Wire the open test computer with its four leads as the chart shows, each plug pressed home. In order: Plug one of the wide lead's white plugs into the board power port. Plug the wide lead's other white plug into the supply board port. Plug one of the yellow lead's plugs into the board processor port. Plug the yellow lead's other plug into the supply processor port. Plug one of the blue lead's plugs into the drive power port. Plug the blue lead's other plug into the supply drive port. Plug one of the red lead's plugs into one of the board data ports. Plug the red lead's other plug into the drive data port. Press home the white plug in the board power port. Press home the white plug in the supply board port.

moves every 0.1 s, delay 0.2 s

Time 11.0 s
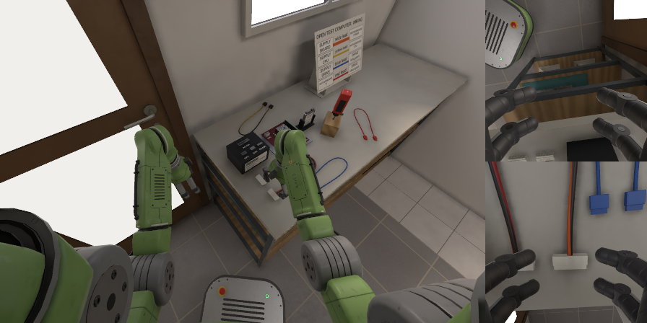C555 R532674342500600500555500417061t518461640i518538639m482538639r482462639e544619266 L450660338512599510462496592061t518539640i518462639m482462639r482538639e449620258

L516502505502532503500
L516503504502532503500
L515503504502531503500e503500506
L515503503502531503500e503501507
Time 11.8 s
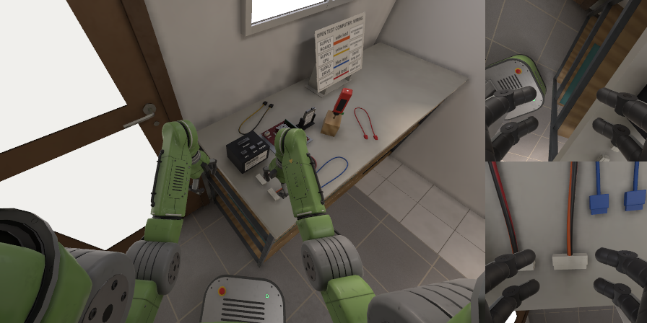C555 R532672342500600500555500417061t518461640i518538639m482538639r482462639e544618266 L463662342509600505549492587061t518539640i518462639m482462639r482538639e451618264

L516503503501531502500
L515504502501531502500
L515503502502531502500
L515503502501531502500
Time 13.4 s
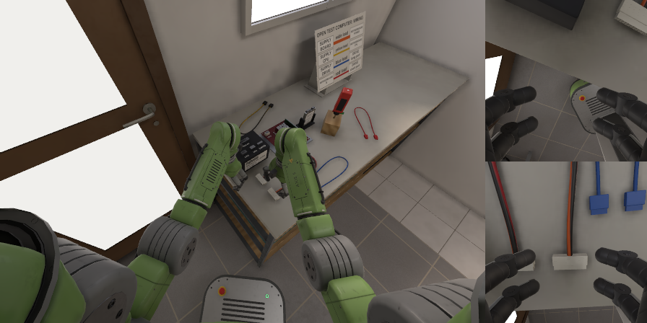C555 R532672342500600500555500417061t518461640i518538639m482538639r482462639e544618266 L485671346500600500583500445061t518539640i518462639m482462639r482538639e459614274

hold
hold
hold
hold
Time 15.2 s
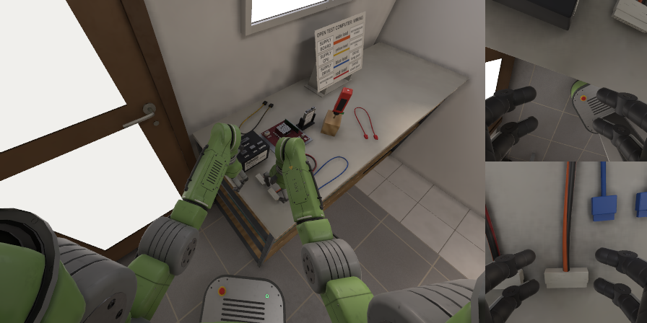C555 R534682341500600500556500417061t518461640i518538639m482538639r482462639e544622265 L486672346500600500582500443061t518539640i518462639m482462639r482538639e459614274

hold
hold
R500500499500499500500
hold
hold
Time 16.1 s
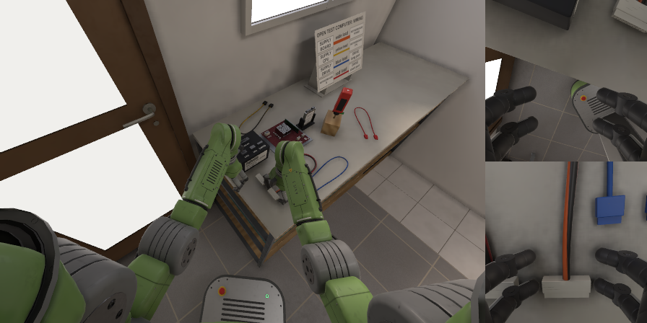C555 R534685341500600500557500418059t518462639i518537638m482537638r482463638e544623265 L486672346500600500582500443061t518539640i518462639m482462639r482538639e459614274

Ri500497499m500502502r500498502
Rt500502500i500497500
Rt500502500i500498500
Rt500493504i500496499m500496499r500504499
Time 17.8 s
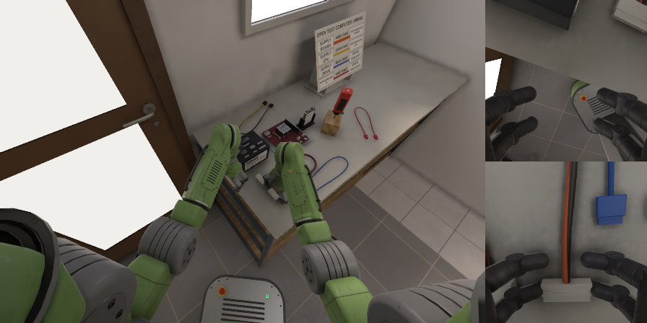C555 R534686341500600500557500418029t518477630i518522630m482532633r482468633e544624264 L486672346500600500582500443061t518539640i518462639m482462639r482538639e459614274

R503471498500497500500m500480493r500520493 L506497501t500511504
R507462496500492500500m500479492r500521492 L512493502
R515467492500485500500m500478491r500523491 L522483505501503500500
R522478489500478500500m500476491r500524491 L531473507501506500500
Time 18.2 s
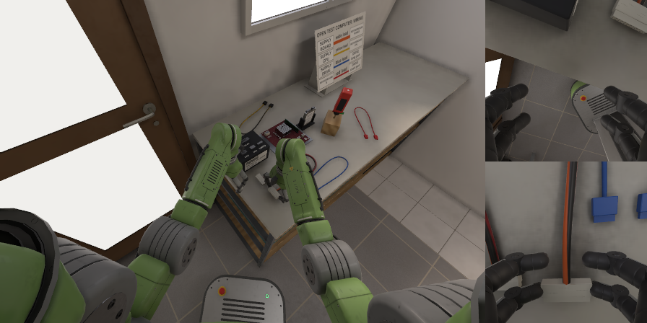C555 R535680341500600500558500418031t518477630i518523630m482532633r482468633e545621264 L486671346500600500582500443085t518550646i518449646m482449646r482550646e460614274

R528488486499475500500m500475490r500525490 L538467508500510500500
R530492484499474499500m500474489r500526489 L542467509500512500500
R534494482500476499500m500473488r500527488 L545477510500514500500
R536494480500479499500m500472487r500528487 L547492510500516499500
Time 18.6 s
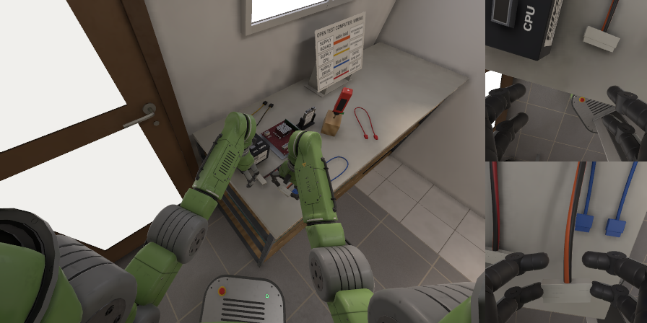C555 R543670337499600501578501437031t518477630i518523630m482532633r482468633e547616260 L498662349500600500578500437088t518552647i518448647m482448647r482552647e465609280

R535494480500487500500m500470486r500530486 L544512508500516499500
R531495482499494500500m500469485r500531485 L539526507501513499500
R522496487m500468484 L527533505501509499500
R513497492m500467483r500533483 L516531503501506499500
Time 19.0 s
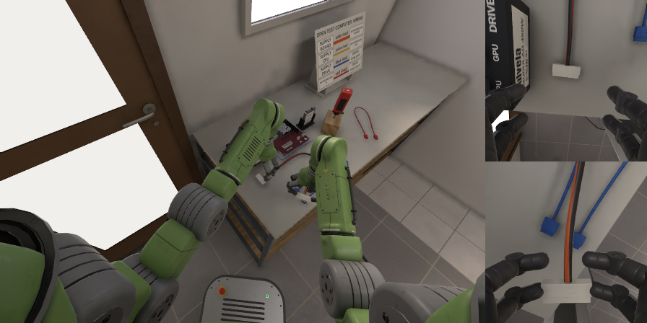C555 R557668330500600501592501462031t518477630i518523630m482532633r482468632e549614253 L516658353499600499562500422088t518552647i518448647m482448647r482552647e476603289

R505498496500500499500m500467482 L506524501
Rm500466481r500535481 L500516500
Rm500465481
hold
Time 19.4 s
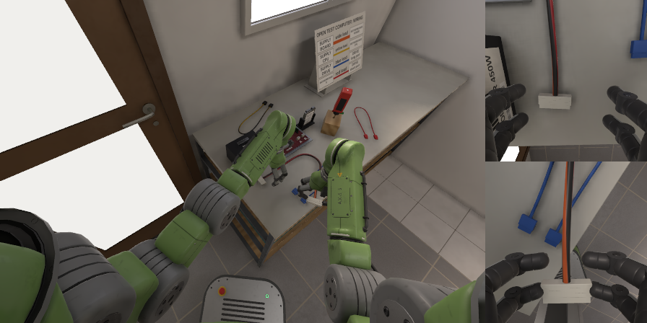C555 R563667326499600500593501463031t518477630i518523630m482531632r482468632e550613250 L525670355499600499555500416088t518552647i518448647m482448647r482552647e481607292

Rr500535480 L499500499
hold
hold
Rm500465481r500535481
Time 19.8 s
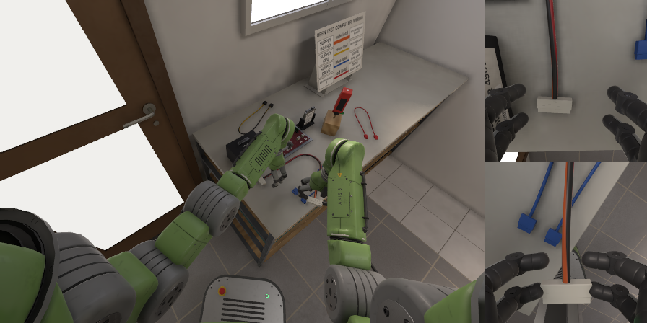C555 R564667326500600500593500463031t518477630i518523630m482531632r482468632e550613250 L525672355500600500555500416088t518552647i518448647m482448647r482552647e481608292

hold
hold
hold
hold
hold
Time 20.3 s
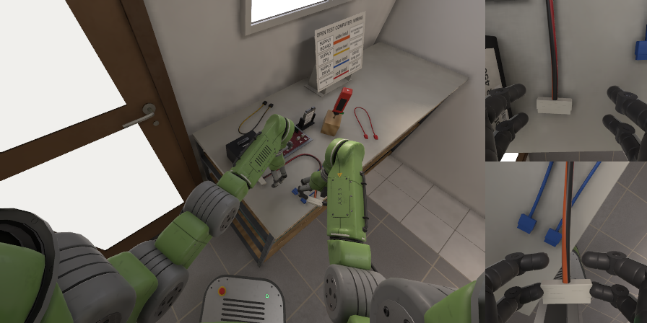C555 R563667326500600500593500463031t518477630i518523630m482531632r482469632e550613250 L525673355500600500555500416088t518552647i518448647m482448647r482552647e481608292

hold
hold
hold
hold
hold
L499499499
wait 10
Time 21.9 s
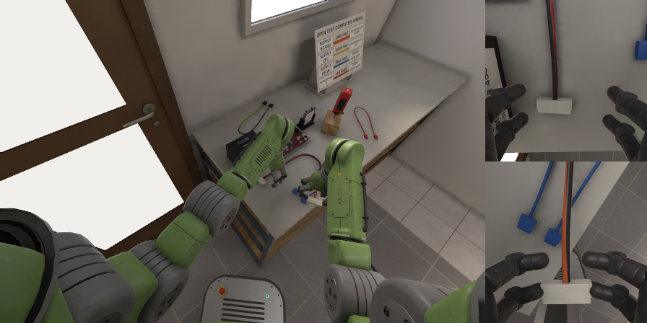C555 R563667326500600500593500463031t518477630i518523630m482531632r482469632e550613250 L525672355500600500555500416088t518552647i518448647m482448647r482552647e481608292

hold
hold
hold
hold
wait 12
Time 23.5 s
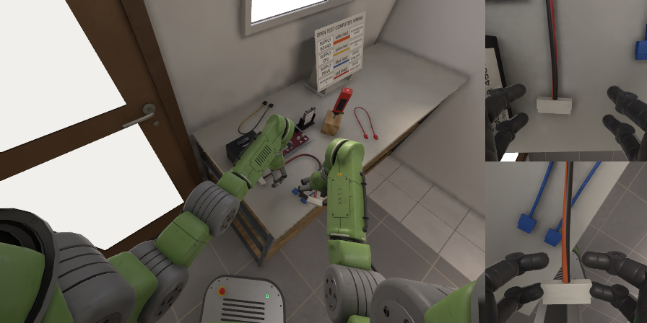C555 R563667326500600500593500463031t518477630i518523630m482531632r482469632e550613250 L525672355500600500555500416088t518552647i518448647m482448647r482552647e481608292

hold
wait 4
L499504499500501499500t500502500i500498500m500498500r500502500
L498509498500502499500
L498515498500503500500r500502500
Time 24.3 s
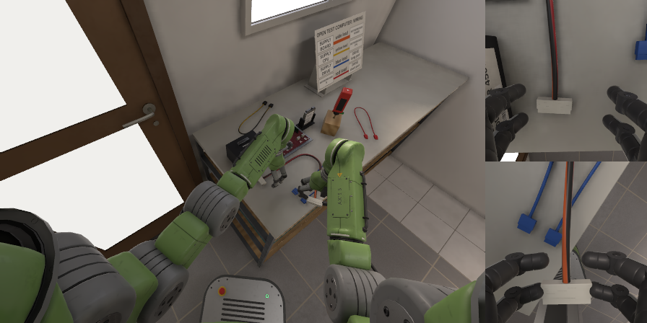C555 R563667326500600500593500463031t518477630i518523630m482531632r482469632e550613250 L525672355500600500555500416088t518552647i518448647m482448647r482552647e481608292

L498518498
L498518498
L499515499
L499509499
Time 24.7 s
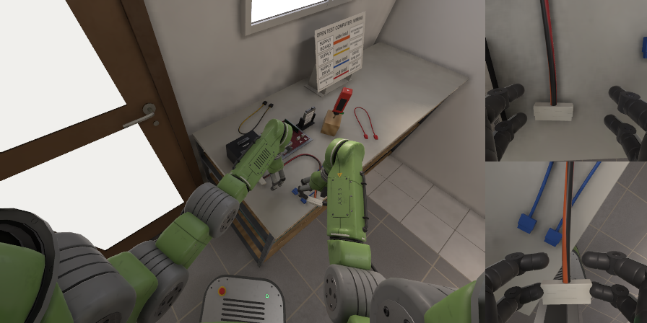C555 R564667326500600500593500463031t518477630i518523630m482531632r482469632e550613250 L525678355500600500552500415091t518554647i518446647m482446647r482554647e481610292

L499505499
L500502497
L502500495
L503499492
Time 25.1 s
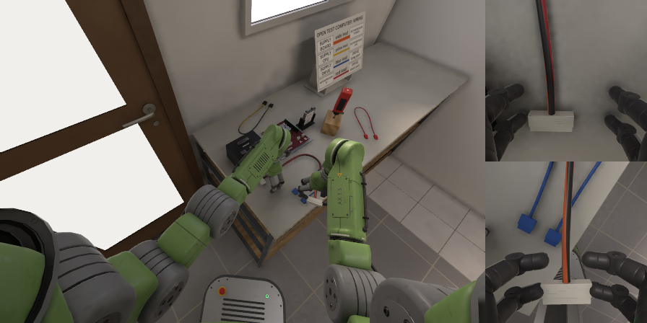C555 R563667326500600500593500463031t518477630i518523630m482531632r482469632e550613250 L524683355500600500552500415091t518554647i518446647m482446647r482554647e480612291

L504499491
hold
L500500498
hold
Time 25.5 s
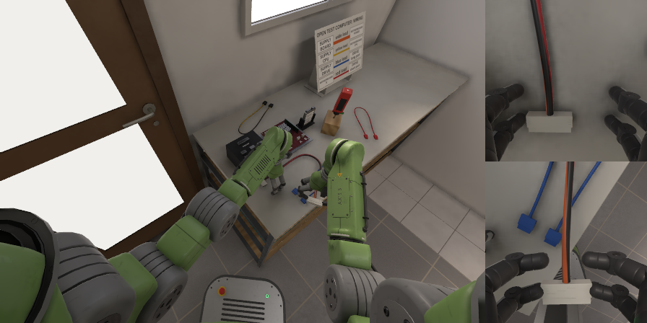C555 R563667326500600500593500463031t518477630i518523630m482531632r482469632e550613250 L526683353500600500552500415092t518554647i518446647m482446647r482554647e481613290

hold
hold
hold
hold
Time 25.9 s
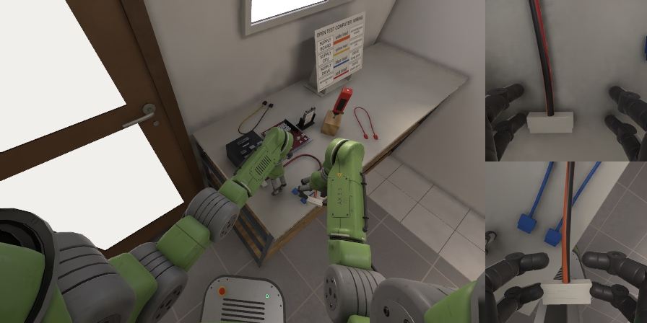C555 R563667326500600500593500463031t518477630i518523630m482531632r482469632e550613250 L526683352500600500552500415092t518554647i518446647m482446647r482554647e481613290

L498499499
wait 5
L496503503t500494500i500505500m500505500r500495500
L494506508t500488497i500511499m500511499r500489499
L493507508t500488496i500512496m500512496r500488497
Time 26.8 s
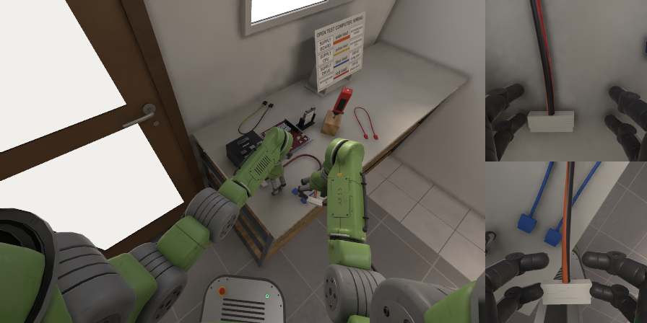C555 R563667326500600500593500463031t518477630i518523630m482531632r482469632e550613250 L526683352500600500552500415092t518554647i518446647m482446647r482554647e480613290

R499500500 L494508506500501499500t500493496r500487494
Lt500496495i500506494m500507494r500492498
Lt500496498i500504501m500504501r500493501
Lt500489496i500514499m500514499r500485499
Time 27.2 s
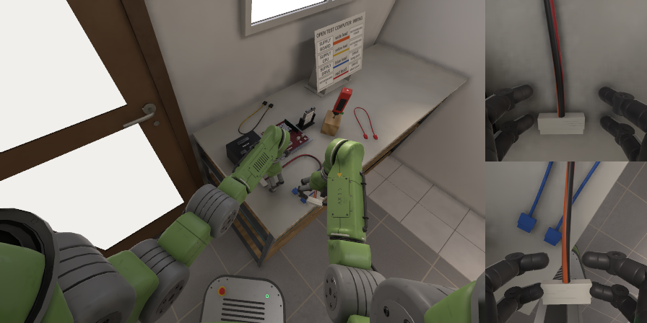C555 R564667326500600500593500463031t518477630i518523630m482531632r482469632e550613251 L524684356500600500552500415067t518541643i518458643m482458643r482545643e480613293

L498504499t500483495i500524496m500523496r500474496
Lt500482494i500529492m500529492r500469492
Lt500489496i500518494m500523494r500476494
Lt500498499i500504499m500519495r500480495
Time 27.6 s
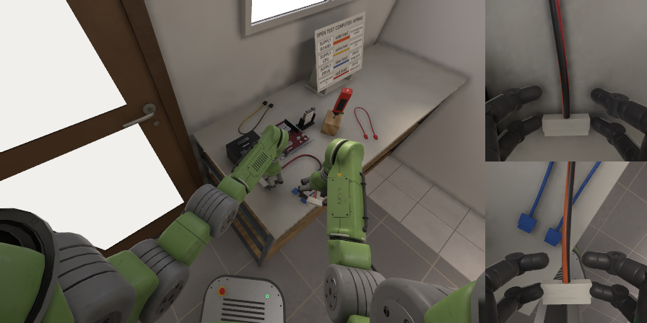C555 R564667326500600500593500463031t518477630i518523630m482531632r482469632e550613251 L524684356501600500552500414041t518529638i518472641m482468641r482533641e480613293

L499505499t500498499i500504499m500526491r500472491
L499507499t500491495i500513494m500536484r500462484
Li500514493m500537484r500461484
Lt500516505i500482501m500506495r500493495
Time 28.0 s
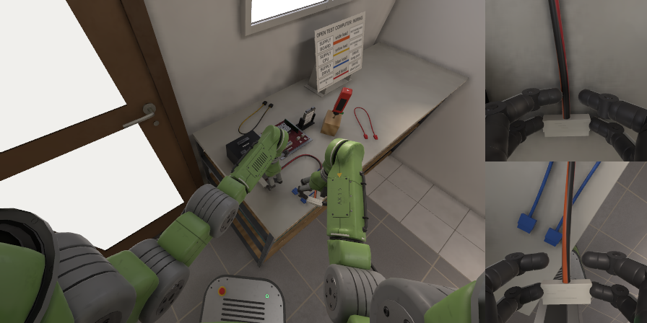C555 R563667326500600500593500463031t518477630i518523630m482531632r482469632e550613251 L524685356501600500552500414015t518519635i518488636m482469641r482533641e480613293

L498507499t500512501i500479496m500509488r500489488
Li500478494m500510486r500487485
Lt500499496i500493497m500512488r500486487
Li500499500m500514490r500485490
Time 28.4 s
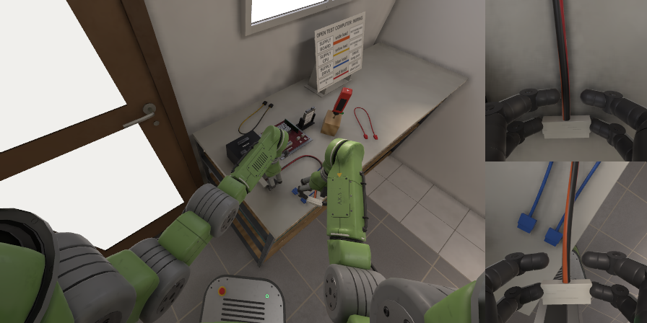C555 R563667326500600500593500463031t518477630i518523630m482531632r482469632e550613251 L524686356501600500552499414026t518524635i518482634m482468637r482533637e480613293

Li500503501m500516492r500484492
Lm500517493r500483493
Lm500519494r500481494
Lm500520494r500480494
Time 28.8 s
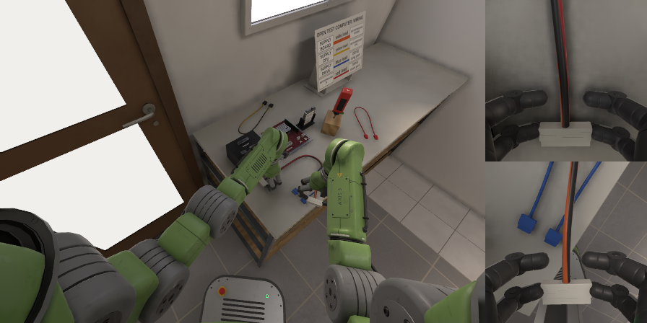C555 R563667326500600500593500463031t518477630i518523630m482531632r482469632e550613250 L524687356501600500552500414032t518523631i518475630m482468629r482532629e480614292

Lm500522494r500478494
Lm500523493r500477493
Lm500525493r500475493
Lm500526492r500474492
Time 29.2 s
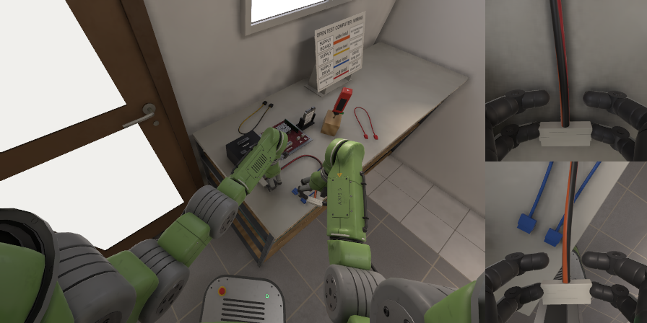C555 R563667326500600500593500463031t518477630i518523630m482531632r482469632e550613250 L524687356501600500552500414031t518523631i518476630m482468630r482532629e480614292

Lm500528491r500473491
Lm500529489r500472489
Lm500530488r500470488
Lm500531487r500469487
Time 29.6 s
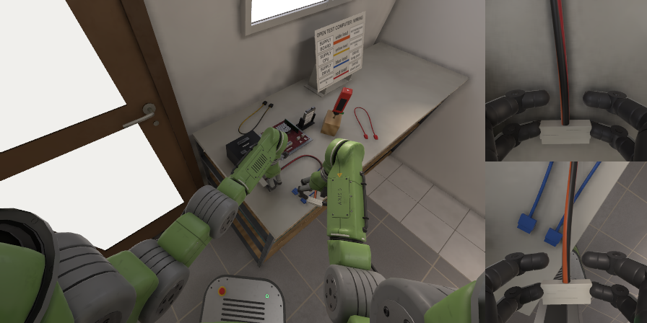C555 R563667326500600500593500463031t518477630i518523630m482531632r482469632e550613250 L524687356501600500552500414031t518523631i518476630m482468632r482532632e480614292

Lm500532486r500468486
Lm500533485r500467485
Lm500534484r500466484
Lm500535483
Lr500466483
Lm500535482
Lr500465482
Lm500535481
Lr500465481
L499498499
L499492498
L499484498500499500500
L497470495500497500500
L493459492500493501500
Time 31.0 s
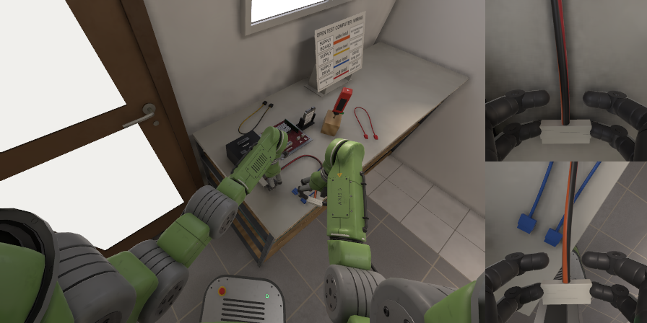C555 R563667326500600500593500463031t518477630i518523630m482531632r482469632e550613250 L524685355501600500552500414031t518523631i518476630m482468632r482531632e480613292

L488453487500487501500
R498498499 L484454483500482500500
R496495504e500504507 L480458480500479499500
R492491511500498500500e501505514 L478464481501477499500
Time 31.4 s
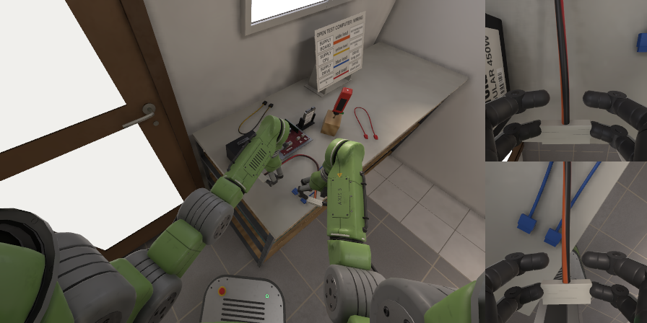C555 R563667326500600500593500463031t518477630i518523630m482531632r482469632e550613250 L520669352501600501562500422031t518523631i518476630m482468632r482531632e477610288

R485484521500494500500 L478470485505477496500
R479478529502490499500 L479473492510479493500
R479477530510489497500 L481477498515482491500
R481478525518490495500 L483480502518484491500
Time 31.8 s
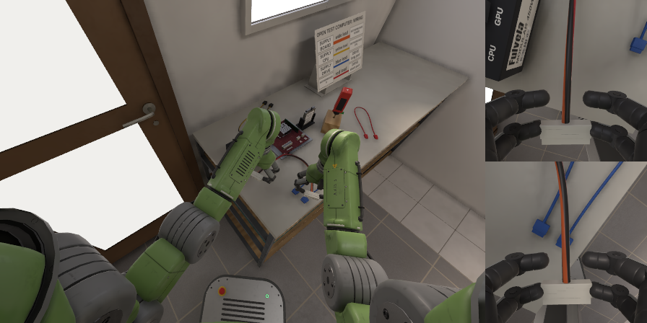C555 R559662332500600500595500468031t518477630i518523630m482531632r482469632e550613255 L512654346505600508583500445031t518523631i518476630m482469632r482531632e470609279

R485481518524493494500 L485484505520486491500
R489483513527495495500 L486486508522487491500
R491487510528495495500 L487489512523488492500
R492488509529496495500 L489491515524489493500
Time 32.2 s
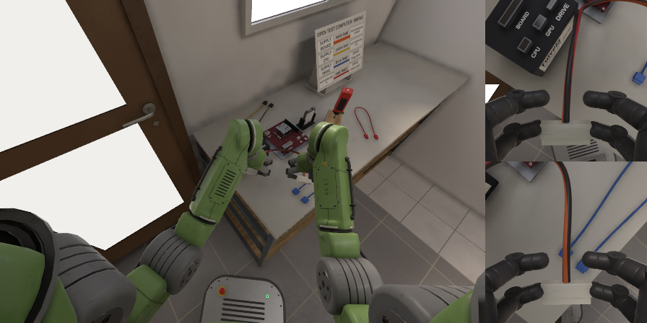C555 R553653343506597525598499480031t518477630i518523630m482531632r482469632e549615255 L506646348514593535593500464031t518523631i518476630m482469632r482531632e462616266

R492489508529496496500 L490493518525490494500
R492489508528497497500 L490494519526491495500
R493489507528497497500 L490495520526492495500
R493490506529498496500 L490495521527493496500
